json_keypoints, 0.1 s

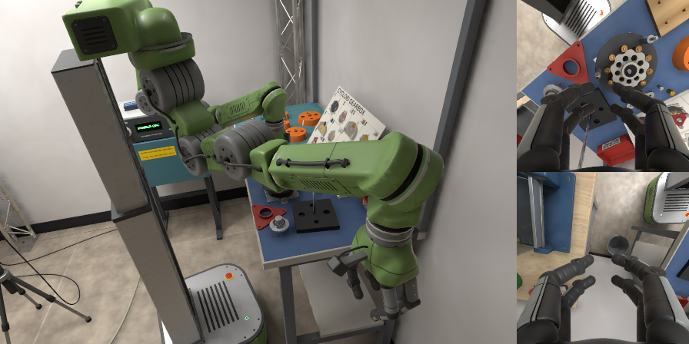R 262 -716 280, 0 0 -100, 0 100 0, 25, tips 18 -20 146, 18 21 146, -18 21 146, -18 -20 147. L 370 -104 152, 0 -1 -100, 77 64 -1, 24, tips 18 20 147, 18 -20 147, -18 -20 147, -18 20 146. Base. Camera 9 -951 759, 27 79 -56, 92 -38 -11
{"right": {"points": [261.7, -716.4, 399.6, 261.6, -738.4, 279.5, 261.6, -693.7, 279.6], "thumb": [18.4, -20.1, 146.2], "index": [18.4, 20.5, 146.4], "middle": [-18.4, 20.5, 146.4], "ring": [-18.4, -19.8, 146.6]}, "left": {"points": [370.3, -101.9, 271.6, 387.5, -89.7, 151.5, 353.5, -117.7, 151.8], "thumb": [18.3, 20.2, 146.5], "index": [18.4, -19.8, 146.6], "middle": [-18.4, -19.6, 146.6], "ring": [-18.4, 19.6, 146.5]}, "base": [0.0, 0.0, 0.000]}

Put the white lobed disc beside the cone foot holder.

{"right": {"points": [261.8, -716.4, 399.5, 261.7, -738.5, 279.5, 261.7, -693.8, 279.6], "thumb": [18.4, -20.3, 146.3], "index": [18.4, 20.7, 146.1], "middle": [-18.4, 20.7, 146.1], "ring": [-18.4, -20.0, 146.1]}, "left": {"points": [388.7, -62.2, 267.1, 408.6, -52.8, 147.0, 367.5, -70.6, 147.2], "thumb": [18.3, 20.1, 146.8], "index": [18.4, -20.1, 146.6], "middle": [-18.4, -20.3, 146.8], "ring": [-18.4, 20.3, 146.7]}}
